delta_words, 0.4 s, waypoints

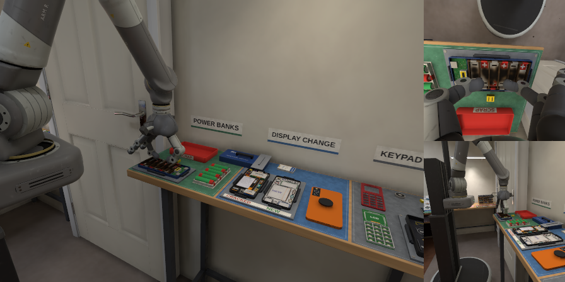R -169 368 787, -3 100 2, -88 -4 48, 36, tips 0 -32 158, 30 125 157, 0 27 160, -30 124 158. Base. Camera 406, 1 35 94, 100 -2 0

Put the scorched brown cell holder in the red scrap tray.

R left 2 down 6 near 2 tipaway 0 close 6t500505499i500499500m500496498r500500499 B500500500
